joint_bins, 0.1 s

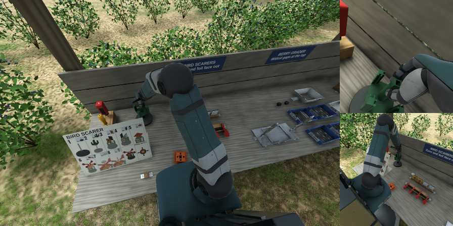R joints -24 38 101 1 13, 621 270 187, -1 15 -99, 97 22 2, 17, tips 16 28 124, 22 59 126, 4 61 125. Torso joints 709. Base. Camera 13 160 852, 59 -11 -80, -17 -98 0

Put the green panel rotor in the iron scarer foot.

127 132 127 126 113 5 128 128 128 128 128 128 128 128 128 128 128 128 128
